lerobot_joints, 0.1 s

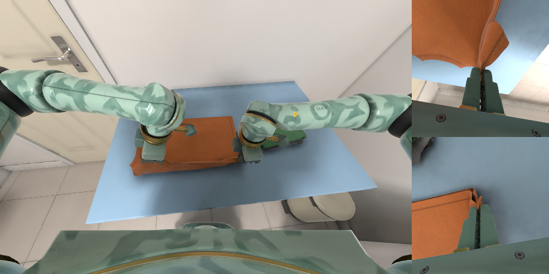R joints 90 38 -99 125 -136 99 -36, 374 -128 57, 1 0 -100, -100 -8 -1, 3. L joints 97 30 -96 128 141 -136 66, 341 162 128, -4 37 -93, -100 -10 1, 4. Torso joints 284. Base. Head 0 56. Camera 159 0 507, 56 0 -83, 0 -100 0
{"right_j1.pos": 89.5, "right_j2.pos": 37.9, "right_j3.pos": -99.1, "right_j4.pos": 125.3, "right_j5.pos": -136.5, "right_j6.pos": 99.3, "right_j7.pos": -36.1, "right_grip.pos": 3, "left_j1.pos": 96.9, "left_j2.pos": 30.0, "left_j3.pos": -95.9, "left_j4.pos": 128.2, "left_j5.pos": 141.0, "left_j6.pos": -136.4, "left_j7.pos": 66.0, "left_grip.pos": 3, "t1.pos": 283.7, "forward.pos": 0.0, "left.pos": 0.0, "turn_left.pos": 0.0, "pan.pos": 0.0, "tilt.pos": 56.0}

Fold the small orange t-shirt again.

{"right_j1.pos": 89.3, "right_j2.pos": 37.7, "right_j3.pos": -98.8, "right_j4.pos": 123.8, "right_j5.pos": -134.9, "right_j6.pos": 99.1, "right_j7.pos": -37.5, "right_grip.pos": 3, "left_j1.pos": 94.5, "left_j2.pos": 31.2, "left_j3.pos": -94.2, "left_j4.pos": 127.2, "left_j5.pos": 139.5, "left_j6.pos": -137.1, "left_j7.pos": 62.2, "left_grip.pos": 3, "t1.pos": 283.7, "forward.pos": 0.0, "left.pos": 0.1, "turn_left.pos": 0.0, "pan.pos": 0.1, "tilt.pos": 56.0}
